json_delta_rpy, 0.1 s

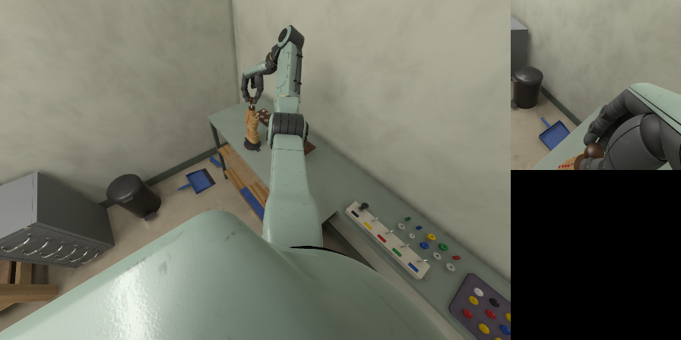R 459 646 294, -19 -6 -98, -31 95 0, 17, tips 20 37 149, 30 72 150, 8 75 150, -14 51 67. Base. Head 55 55. Camera 71 59 738, 33 47 -82, 82 -57 0

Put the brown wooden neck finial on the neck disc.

{"arm": {"position": {"x": 0.4, "y": 0.0, "z": -1.9}, "grip": 0.02}}
